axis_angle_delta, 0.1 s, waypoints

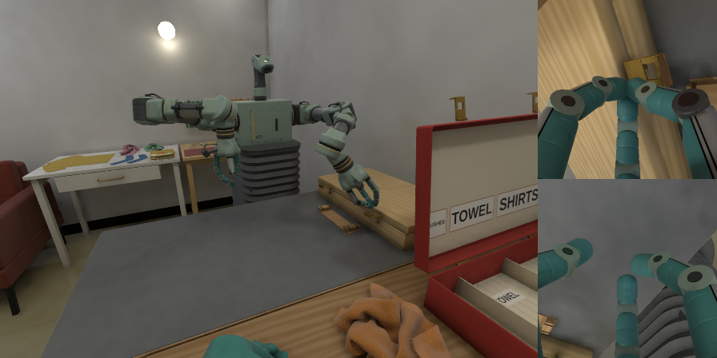R 424 -263 189, 0 0 -100, -100 0 0, 26, tips 0 -39 147, 11 6 147, -11 6 147. L 677 147 124, 28 53 -80, 18 -85 -50, 0, tips 0 7 147, 6 -4 147, -7 -4 147. Base. Camera 1248 -411 484, -88 32 -34, 35 94 -3

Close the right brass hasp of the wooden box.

right position: 0.0 0.0 0.0; rotation: 0.16 -0.96 -0.24 0.2; gripper: 2.6; thumb: 0.0 0.0 0.0; index: 0.0 0.0 0.0; middle: 0.1 0.0 0.0
left position: 0.4 -0.1 -0.7; rotation: -0.94 -0.33 -0.03 0.9; thumb: 0.0 -0.4 -0.2; index: -0.5 0.3 -0.3; middle: 0.4 0.2 -0.3
base: 0.0 -0.1 0.0
